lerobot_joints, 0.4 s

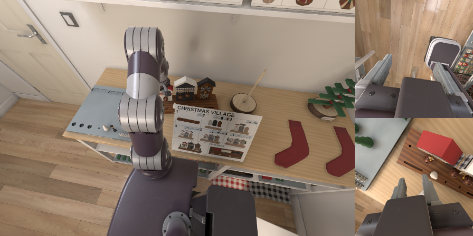R joints 82 18 33 95 15 27 -53, 146 -589 197, 13 -13 -98, -66 -75 1, 37. L joints 48 18 25 104 0 33 -48, 300 453 208, 0 0 -100, 0 -100 0, 94. Torso joints 753. Base. Head -80 59. Camera -47 -67 833, 9 -51 -86, -98 -17 0
{"right_j1.pos": 81.6, "right_j2.pos": 18.1, "right_j3.pos": 32.8, "right_j4.pos": 94.7, "right_j5.pos": 14.6, "right_j6.pos": 26.8, "right_j7.pos": -53.0, "right_grip.pos": 39, "left_j1.pos": 47.8, "left_j2.pos": 17.7, "left_j3.pos": 25.0, "left_j4.pos": 104.5, "left_j5.pos": -0.1, "left_j6.pos": 32.9, "left_j7.pos": -47.7, "left_grip.pos": 100, "t1.pos": 753.0, "forward.pos": 0.0, "left.pos": 0.0, "turn_left.pos": 0.0, "pan.pos": -80.0, "tilt.pos": 58.9}

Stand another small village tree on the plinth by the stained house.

{"right_j1.pos": 66.4, "right_j2.pos": 12.7, "right_j3.pos": 29.0, "right_j4.pos": 99.9, "right_j5.pos": 4.1, "right_j6.pos": 28.6, "right_j7.pos": -13.4, "right_grip.pos": 39, "left_j1.pos": 47.9, "left_j2.pos": 17.7, "left_j3.pos": 25.0, "left_j4.pos": 104.5, "left_j5.pos": 0.0, "left_j6.pos": 32.9, "left_j7.pos": -47.8, "left_grip.pos": 100, "t1.pos": 752.9, "forward.pos": -0.1, "left.pos": 0.1, "turn_left.pos": 0.0, "pan.pos": -80.0, "tilt.pos": 58.9}
